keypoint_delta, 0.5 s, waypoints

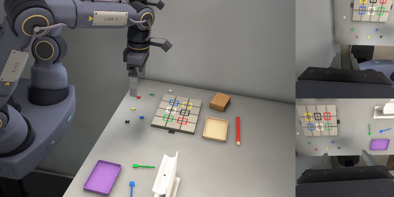R -14 551 912, 0 100 0, -20 0 -98, 110. L -25 532 1222, -1 100 0, -32 0 -95, 30. Camera 755, 2 56 83, 100 -3 0

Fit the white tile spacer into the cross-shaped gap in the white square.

R500500500500500500500500500 L631635468494501508509500491
